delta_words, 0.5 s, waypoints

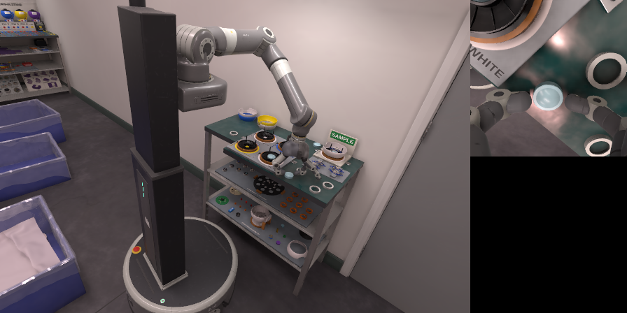R 304 664 950, 0 100 0, 100 0 6, 40, tips 0 -33 158, 30 122 160, 0 30 160, -30 124 157. Base. Camera 674, 5 53 85, 100 -9 0

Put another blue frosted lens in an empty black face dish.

R right 0 close 23t500505499i500499501m500493498r500496504 B500500500
